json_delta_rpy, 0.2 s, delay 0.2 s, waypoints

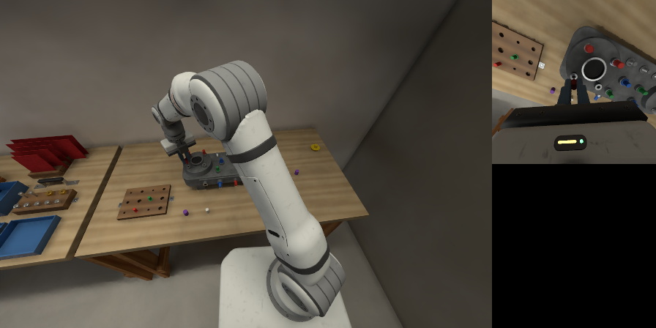R 500 371 183, 0 -1 -100, 57 -82 1, 10. Base. Head -3 49. Camera 1 146 725, 65 -3 -76, -5 -100 0

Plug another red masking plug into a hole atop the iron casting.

{"arm": {"position": {"x": -0.4, "y": -0.5, "z": -18.3}, "rotation": {"roll": 0.0, "pitch": 0.2, "yaw": 0.1}, "grip": 0.00}, "base": {"forward": 0.8, "left": 0.0, "turn_left": 0.0}, "head": {"pan": 0.2, "tilt": 0.0}}
